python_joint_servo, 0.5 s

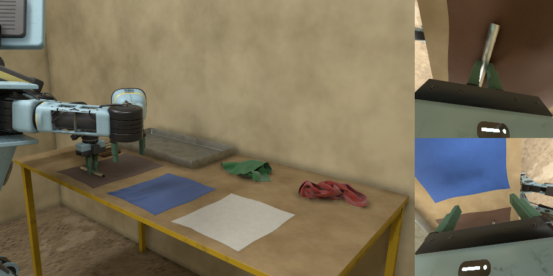R joints 111 61 -83 119 88 -93 -33, 438 -287 931, 0 0 -100, -100 -1 0, 110. L joints 103 6 -94 93 77 -85 -1, 427 -48 819, -1 0 -100, 100 2 -1, 16. Torso joints 407. Base. Camera -407 -1411 1366, 73 64 -26, 66 -75 1
right.servo_j([1.932, 1.073, -1.446, 2.085, 1.541, -1.622, -0.577])
right.gripper.move(0.110)
left.servo_j([1.800, 0.105, -1.639, 1.621, 1.339, -1.489, -0.013])
left.gripper.move(0.016)
torso.move(0.407)
base.move(0.000, 0.000, 0.000)

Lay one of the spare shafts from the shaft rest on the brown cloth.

left.servo_j([1.796, 0.105, -1.641, 1.621, 1.334, -1.485, -0.020])
left.gripper.move(0.008)
